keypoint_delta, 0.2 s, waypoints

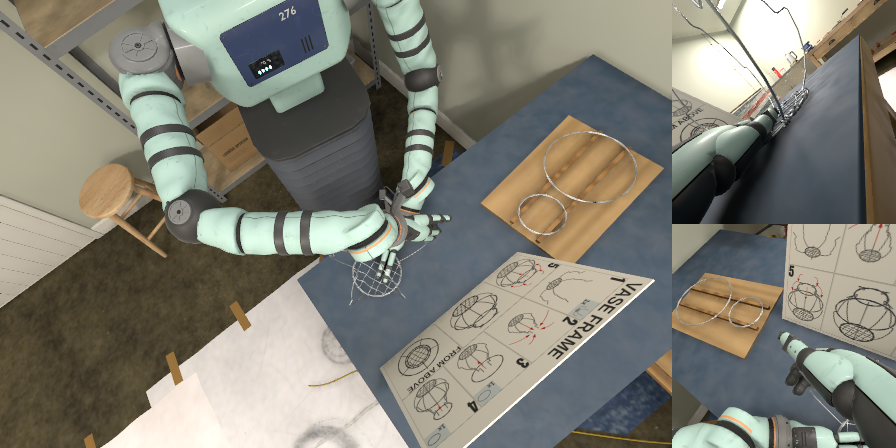R 35 635 267, 10 57 82, 61 61 -50, 0, tips 54 80 67, 19 68 88, 4 72 93. L -34 875 231, -22 91 -36, 28 41 87, 25, tips 46 -87 63, 23 -121 81, 3 -129 85. Base. Camera 1652, -19 92 35, 98 20 0

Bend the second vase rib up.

R461485485503498500503498500i500500500m500499500 L500504499497495491505508516i499505505m499505505 B500500500
